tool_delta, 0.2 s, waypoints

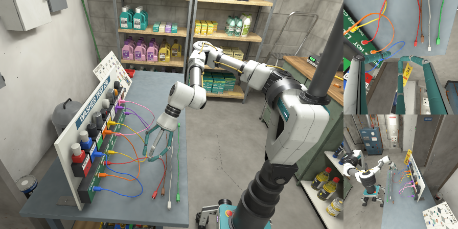R -50 615 560, -36 86 -36, 66 -3 -75, 21, tips 0 -40 199, 5 2 199, -5 2 198. Base. Camera 783, 3 57 82, 100 -6 0

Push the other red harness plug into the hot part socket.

R541546534486501478497t500500500i497499499m502500499
